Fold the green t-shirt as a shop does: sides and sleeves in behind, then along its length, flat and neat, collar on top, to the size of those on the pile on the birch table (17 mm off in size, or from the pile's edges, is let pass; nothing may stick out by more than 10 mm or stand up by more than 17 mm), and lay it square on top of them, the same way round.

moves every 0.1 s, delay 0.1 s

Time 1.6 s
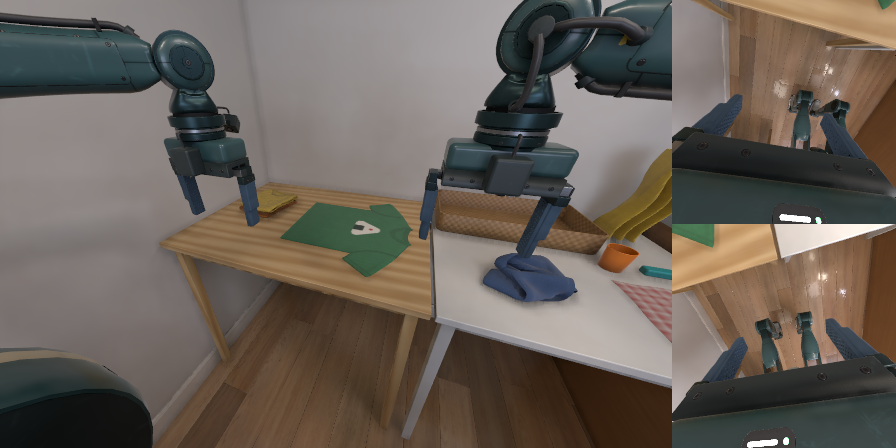C530 R546544313501600500594499467110e600502263 L451546335500600500594500467110e397498284 E520530

hold
B502502500
B508506500
B516511500
B524516500
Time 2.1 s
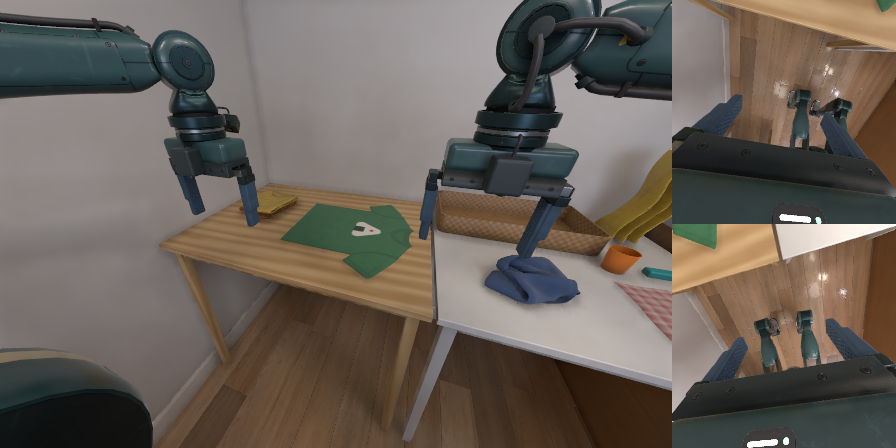C530 R546544314501600500595499467110e600502262 L451545335500600500594500467110e397498283 E520530

B530521500
B536526500
B542530499
B546532499
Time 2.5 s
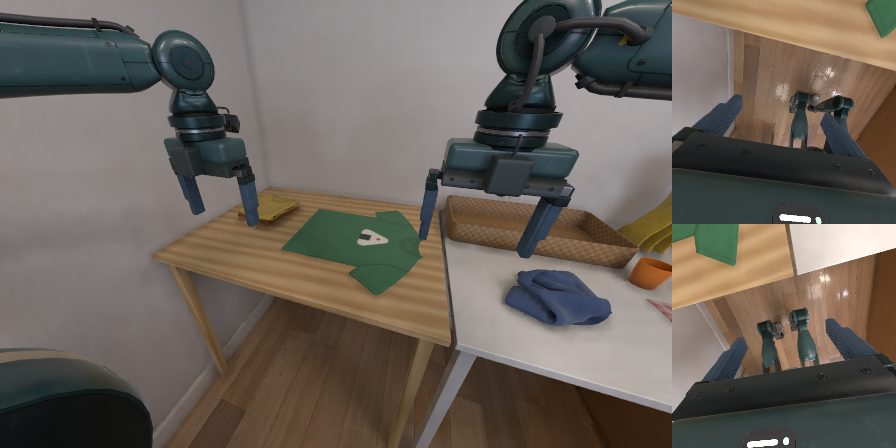C530 R546544314501600500594499467110e601502260 L451545335500600500594500467110e398498281 E520530

B548534500
B549535500
B550536499
B550535499
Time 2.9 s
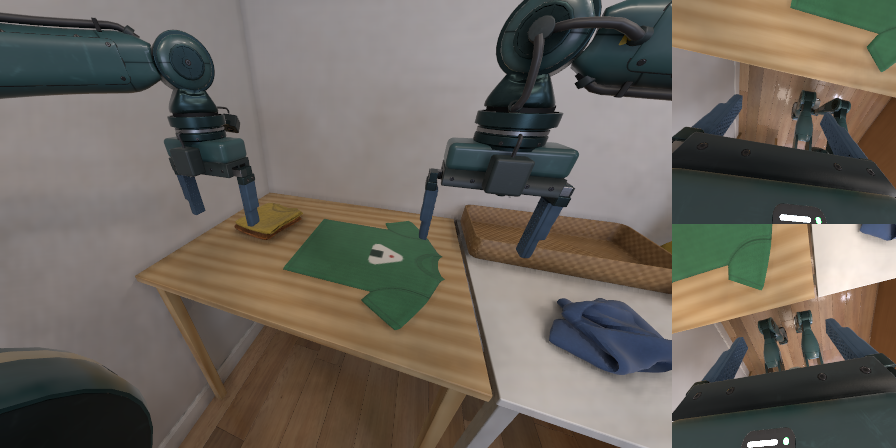C530 R546544313501600500595499467110e601502259 L451546335500600500594500467110e398498281 E520530

B547533500
B544531500
B540529500
B534525500
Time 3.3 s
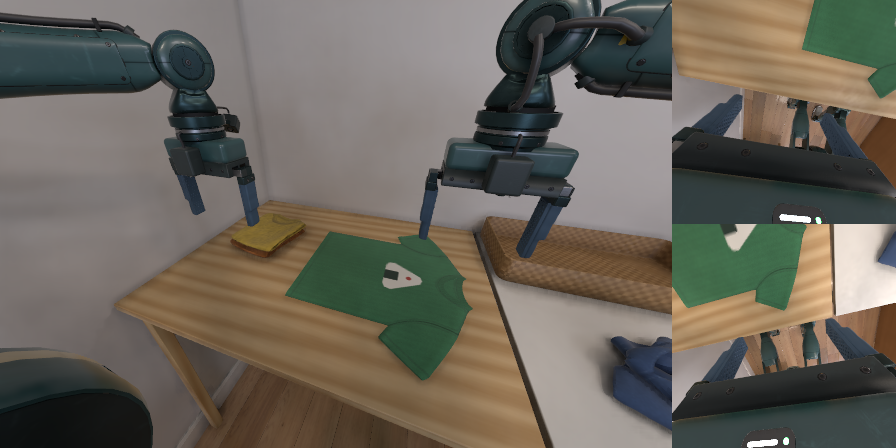C530 R546544313501600500594499467110e601502260 L451546335500600500594500467110e398498281 E520530

B528520500
B522515499
B514510500
B506504500
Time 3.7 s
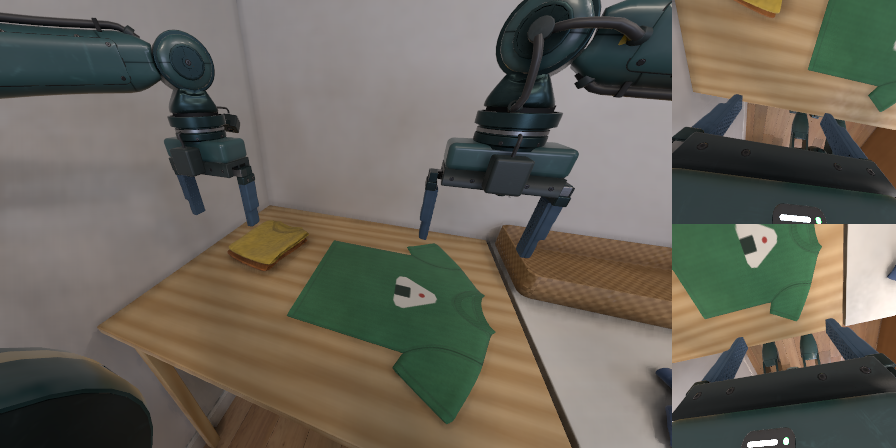C530 R546544313501600500594499467110e600502261 L451546335500600500594500467110e397498283 E520530

hold
hold
hold
hold
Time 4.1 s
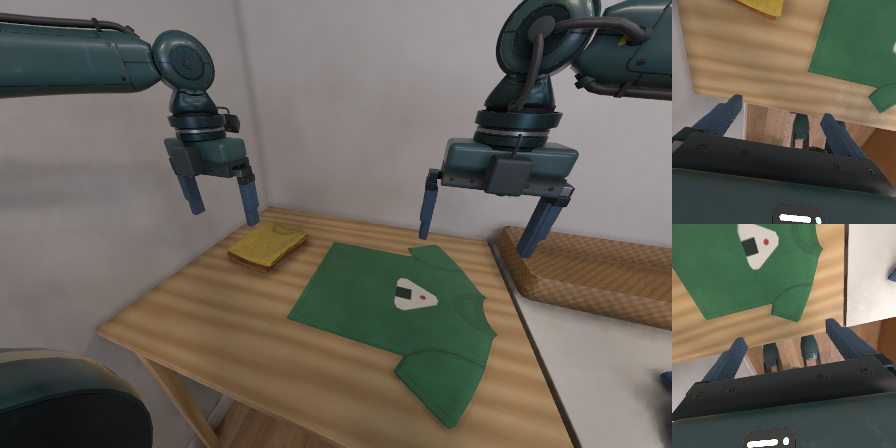C530 R546544313501600500594499467110e600502263 L451546335500600500594500467110e397498284 E520530

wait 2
R500499500 L500499500
R500494500e500494500 L500494500e500494500
R500486500e500486500 L500486500e500486500
R500479500e500480500 L500479500e500480500
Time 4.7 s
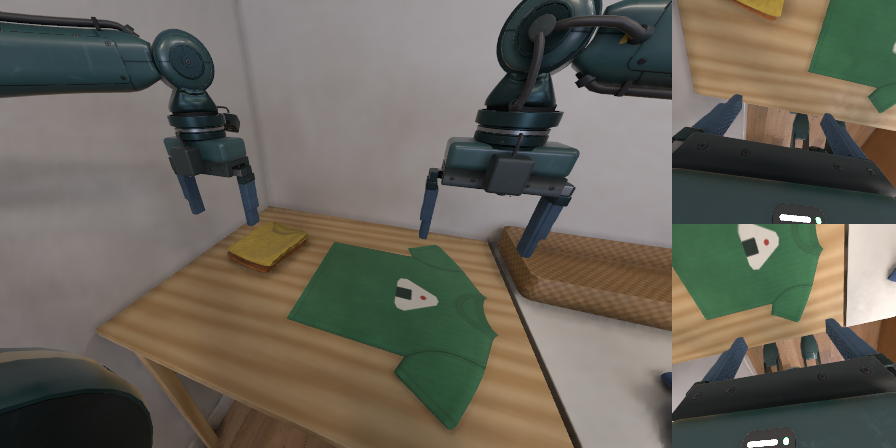C530 R546544313501600500594499467110e600502262 L451545335500600500594500467110e397498284 E520530

R500475500e499478500 L500475500e501477499
R500475500e499478500 L500475500e501478499
R500479500e500479500 L500479500e500480500
R500480500e500480500 L500481500e500480500
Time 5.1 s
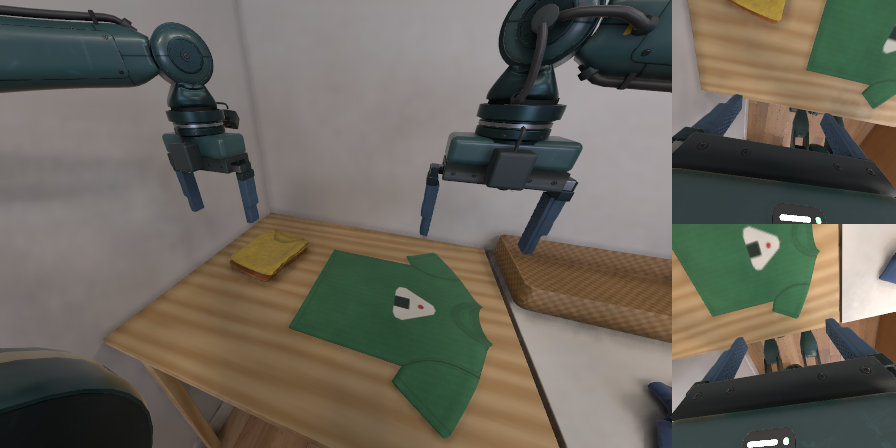C530 R546542314501600500594499467110e599501262 L451544335500600500594500467110e397497284 E520530

R500480500e500480500 L500481500e500480500
R500480500e500480500 L500480500e500480500
R500480500e500480500 L500480500e500480500
R500484500e501481500 L500483500e499481501
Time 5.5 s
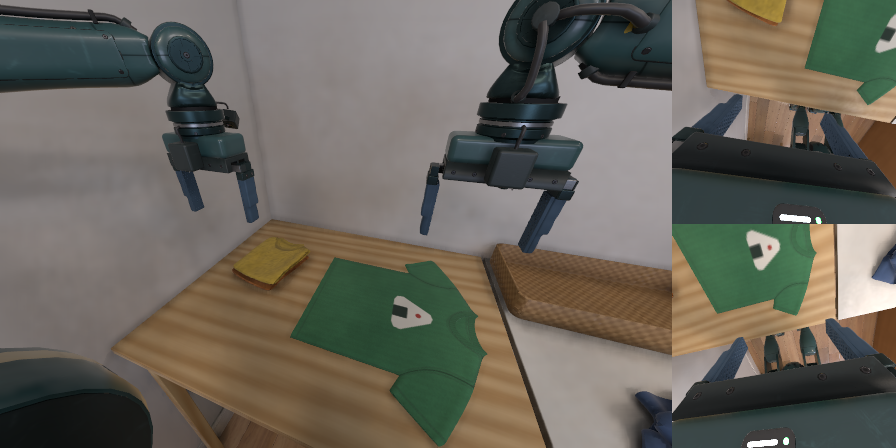C530 R546542314501600500594499467110e599501262 L451544335500600500594500467110e397497284 E520530

R500491500e502486500 L500490500e498486501
hold
hold
hold
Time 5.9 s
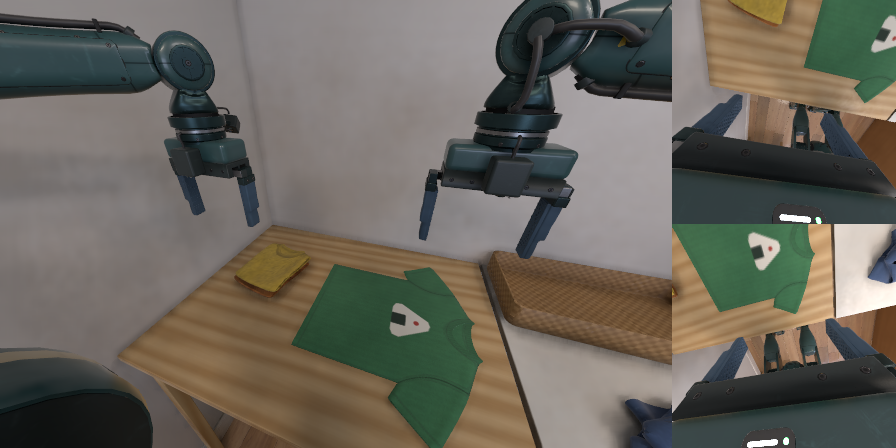C530 R546544314501600500595499467110e600502263 L451546335500600500594500467110e397498284 E520530

hold
hold
E498508
E492531
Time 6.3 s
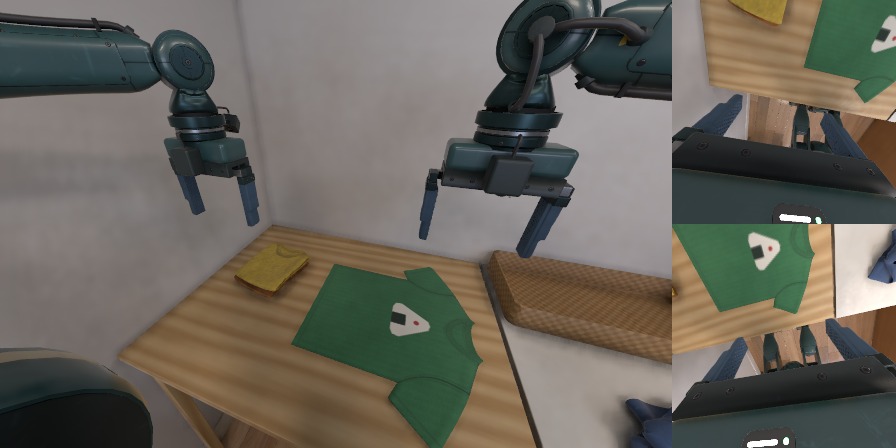C530 R546544314501600500595499467110e600502263 L451546335500600500594500467110e397498284 E520530

E485560
E480580
E480579
E485556
